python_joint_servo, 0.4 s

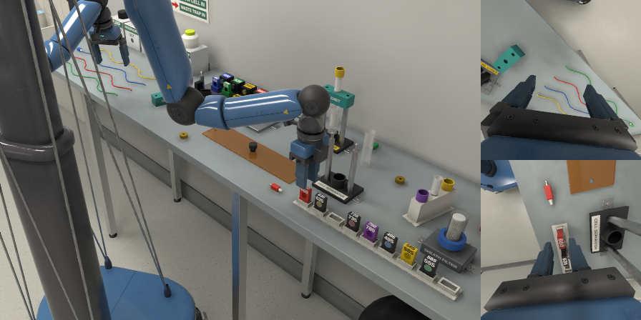R joints 91 9 98 0 -106 31, 72 -623 83, 0 -1 -100, 85 -53 0, 32. L joints -13 11 108 0 -110 13, 504 117 152, 15 -4 -99, 0 100 -4, 94. Torso joints 788. Base. Camera -942 -699 824, 80 20 -56, 24 -97 0
right.servo_j([1.590, 0.152, 1.714, -0.002, -1.859, 0.539])
right.gripper.move(0.032)
left.servo_j([-0.227, 0.191, 1.882, 0.002, -1.921, 0.229])
left.gripper.move(0.094)
torso.move(0.788)
base.move(0.000, 0.000, 0.000)

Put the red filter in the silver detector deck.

right.servo_j([1.590, 0.146, 1.662, -0.002, -1.799, 0.548])
